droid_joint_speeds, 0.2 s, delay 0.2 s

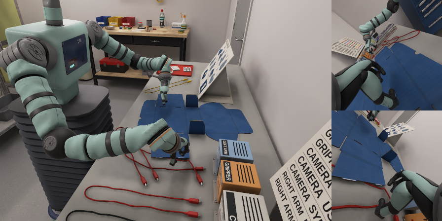R joints 37 38 -6 75 96 -89 -26, 571 -292 33, 10 4 -99, 54 84 9, 25, tips 14 14 91, 14 65 92, 5 36 62. L joints 42 36 -36 101 95 -79 -7, 463 61 52, 3 -11 -99, -21 97 -12, 27, tips 13 -12 91, 13 -66 92, 5 -36 62. Torso joints 271. Base. Camera 584 -822 532, -11 86 -50, 99 13 1

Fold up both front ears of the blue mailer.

[0.10, -0.01, -0.09, -0.20, 0.68, -0.51, -0.34, 0.69, 0.000, 0.000, 0.000, 0.000, 0.000, 0.000, 0.000, 0.000, 0.000, -0.41, 0.49, 0.47, -0.09, 0.59, 0.07, -0.62, 0.68, 0.000, 0.000, 0.000, 0.000, 0.000, 0.000, 0.000, 0.000, 0.000, 0.000, 0.000, 0.000, 0.00]
